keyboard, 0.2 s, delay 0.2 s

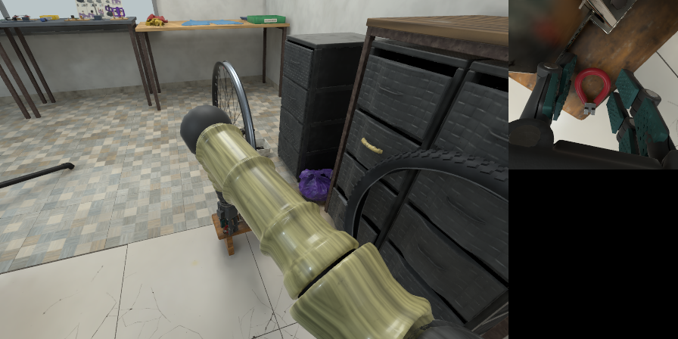R -117 872 755, 0 100 0, 69 0 -72, 48. Base. Head -33 36. Camera 1040, 0 59 81, 100 0 0

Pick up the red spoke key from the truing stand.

> x10
